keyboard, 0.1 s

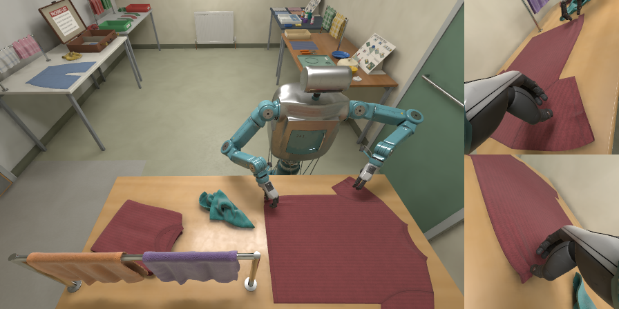R 190 957 588, 1 100 0, 55 -1 -84, 26, tips 15 26 124, 21 67 125, 4 67 125. L 669 940 682, -9 100 4, 56 2 83, 21, tips 15 -29 124, 21 -65 125, 4 -64 125. Base. Camera 1793, 0 72 70, 100 1 0

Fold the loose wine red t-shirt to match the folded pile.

R> d1 r1 w1 q3 z9 thumb 0 -6 0 index 0 6 0 middle 0 6 0 L> f1 w2 e1 z11 thumb 0 6 0 index 0 -5 0 middle 0 -6 0
